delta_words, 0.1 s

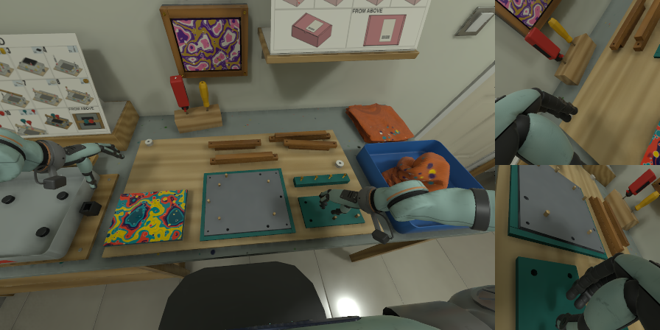R 250 519 209, 0 100 1, -77 -1 64, 17, tips 12 25 105, 18 54 105, 3 54 105. L -369 405 269, 0 100 0, -27 0 -96, 81, tips 13 10 103, 18 -89 104, 3 -90 105. Base. Camera 573, 1 82 58, 100 -1 0

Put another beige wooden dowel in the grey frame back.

R right 20 down 4 near 21 tipaway 0 close 1t500500500i500500500m500500500 L right 0 B500500500
